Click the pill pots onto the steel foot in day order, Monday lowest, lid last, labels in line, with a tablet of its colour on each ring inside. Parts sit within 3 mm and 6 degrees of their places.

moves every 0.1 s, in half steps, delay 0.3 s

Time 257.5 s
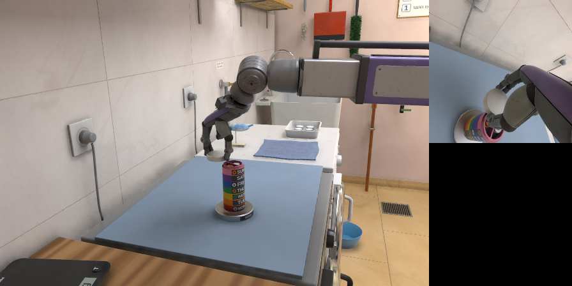C517 R504575459500600500432500574050t515513622i524577623m506578623r492528565l483531557e551526437

R512500500
hold
hold
hold
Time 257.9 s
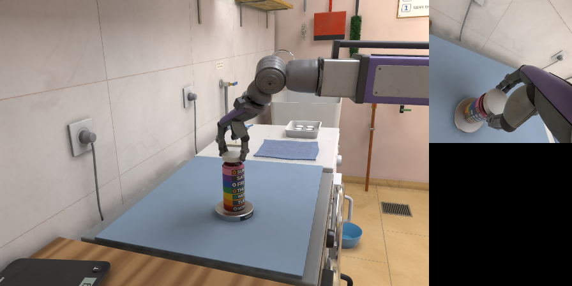C517 R510575458500600500432500574050t515513622i524577623m506578623r492528565l483531557e557526436

hold
R502502501
R502506501
R502510501
R502510501
R502510501
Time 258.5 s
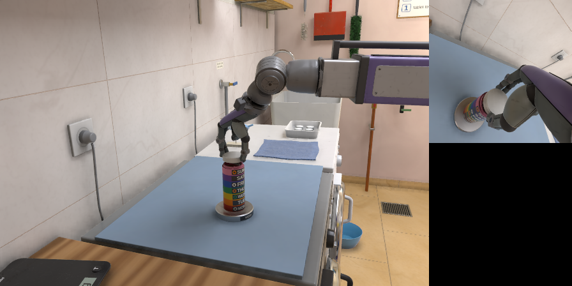C517 R510576458500600500432501574050t515513622i524577623m506578623r492528565l483531557e557527436

R502508501
R502506501
R502504501
R502504501
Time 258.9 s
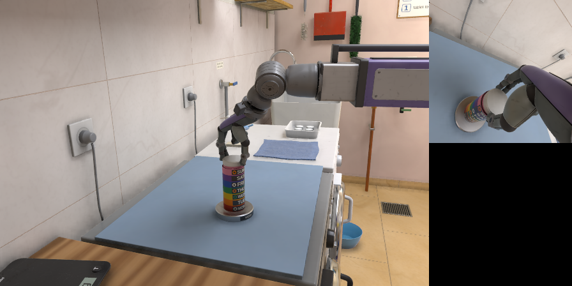C517 R510578458500600500432501574050t515513622i524577623m506578623r492528565l483531557e557529436

hold
hold
R502500501
R502496501
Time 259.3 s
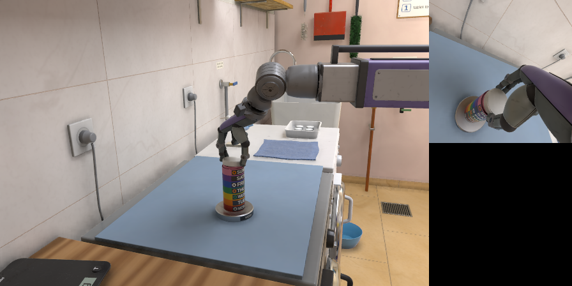C517 R510579458500600500432501574050t515513622i524577623m506579623r492528565l483531557e557529436

R500494500
R501492498
hold
R503494499
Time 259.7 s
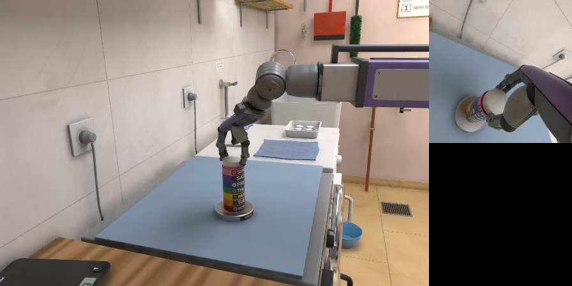C517 R510578458500600499432501574050t515513622i524577623m506579623r492528565l483531557e556529436

R502498501
R502502501
R502504501
R502506501
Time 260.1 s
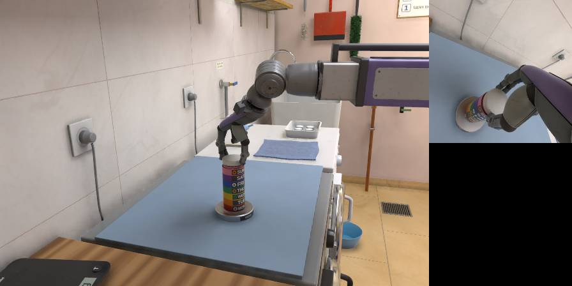C517 R510577457500600500432501574050t515513622i524577623m506579623r492528565l483531557e556528436

R502506501
R502504501
hold
hold
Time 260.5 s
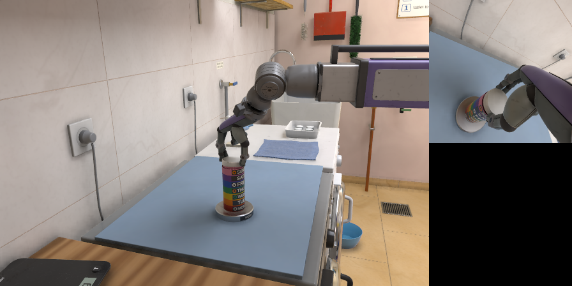C517 R510579458500600500432501574050t515513622i524577623m506579623r492528565l483531557e556529436

hold
R502502501t503535490i498478496m500484496r500501498
R502504501t504542485i497474494m499480494
R502506501t504544484i497471493m499478493
R502510501t504544483
R503512502t505544483
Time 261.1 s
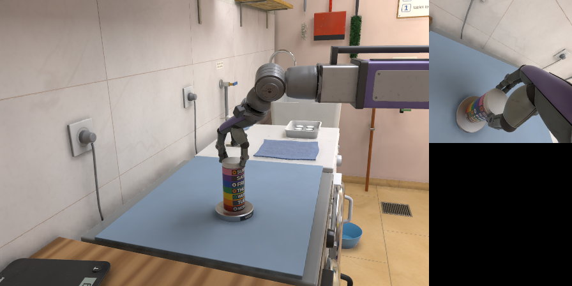C517 R510579458500600500432500574049t515514622i524577623m507578623r492529564l483531557e556530436

R503516502
R503520502
R502522501t505545482i497473494
R502524501
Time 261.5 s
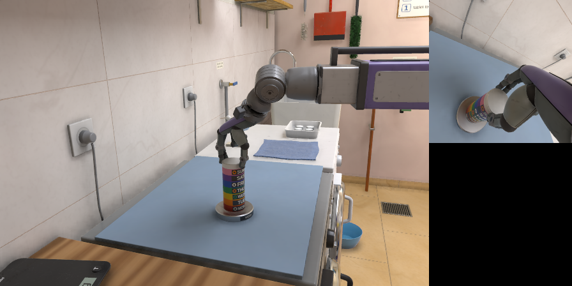C517 R510580457500600500432500574048t514514622i524576623m506578623r492529564l483531557e556530436

R501524503
hold
R502518504
hold
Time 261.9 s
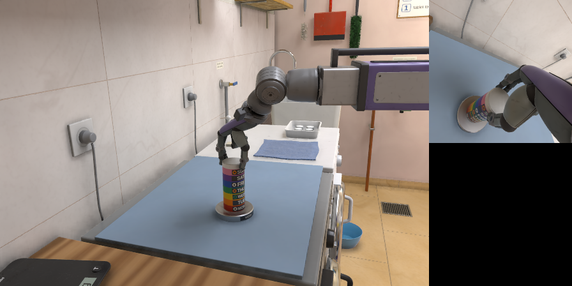C517 R510581457500600500432500574048t515515622i524576623m506579622r492529564l483531557e556531435

hold
R502514504
R502508504
R502502504
R502494504
R502490504
R503490502
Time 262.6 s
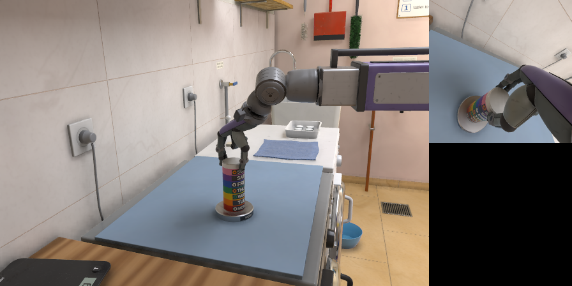C517 R510581457500600500432500574048t515515622i524576623m506579622r492529564l483531557e556531436

R503490502
R503490502500500500500
hold
hold
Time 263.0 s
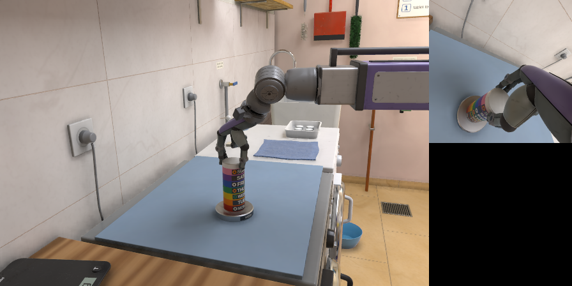C517 R510580457500600499432501574048t515514623i524576623m506579623r492529564l483531557e556530436

hold
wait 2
R500500500
hold
R502500501
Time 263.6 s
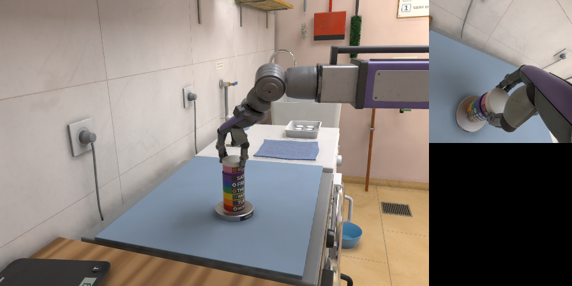C517 R510579458501600499432501574048t515514623i524576623m506579622r492529564l483531557e556529436

hold
hold
R502498501
R502494501
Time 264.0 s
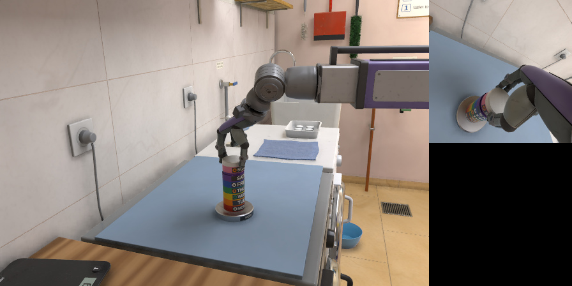C517 R510579457501600499432501574048t514515623i524576623m506579623r492529564l483531557e556530436

R502492501
R503490499
R501490498
R501492498
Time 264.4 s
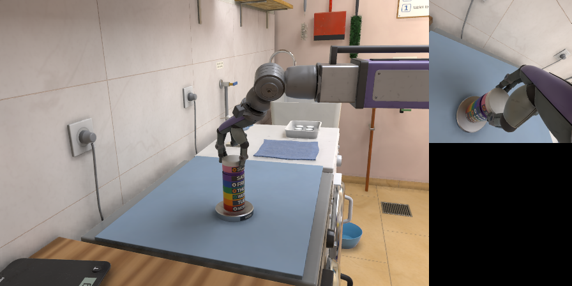C517 R510579457501600499432501574048t514514623i524576623m506579623r492529564l483531557e556529436

hold
R502496501
hold
hold
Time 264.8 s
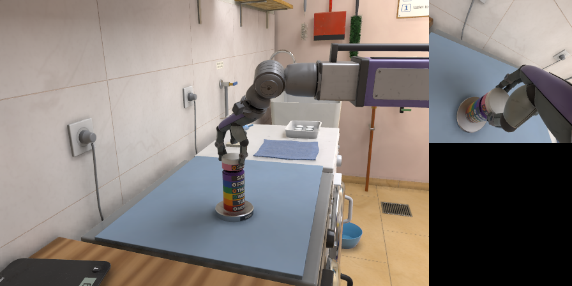C517 R510577457501600499432501574048t514514623i524576623m506579623r492529564l483531557e556528435

R503502502500504500500
R503504502500506500500
R502506501
R502508501500504500500
R503508502
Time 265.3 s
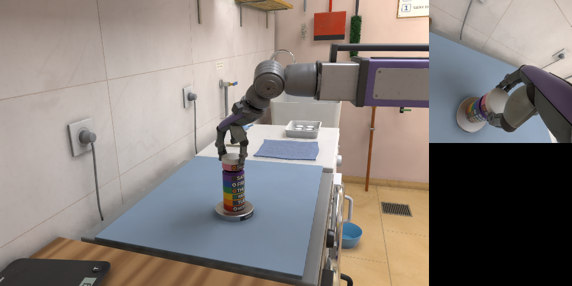C517 R510578457501600499434501575048t514514623i524576623m506579623r492529564l483531557e555528435

R504508500
R503506499
R502502501
R502500501
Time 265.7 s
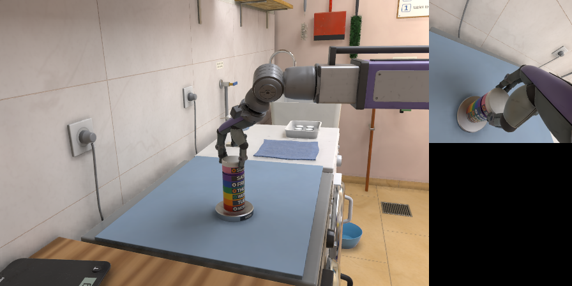C517 R510580457501600499435501576048t514514623i524576623m506579623r492529564l483531557e555530435

hold
hold
hold
R502502501
R502504501
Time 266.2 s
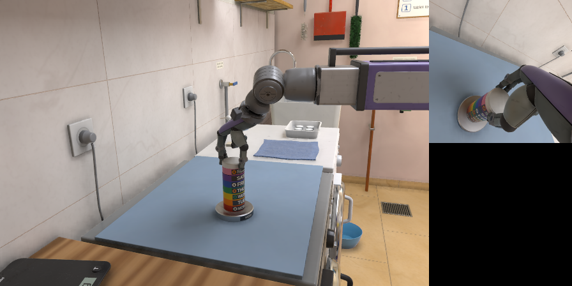C517 R510581457501600499435501576048t514515623i524576623m506579622r492529564l483531557e555530435

R502506501
R503510502
R503512502
R502514501
R502516501
R502518501
R501520503
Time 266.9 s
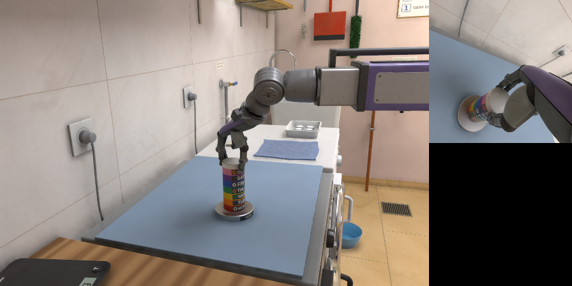C517 R510581457500600500435501576048t515515622i524576623m506579622r492529564l483531557e555531435

R501522503
hold
hold
hold
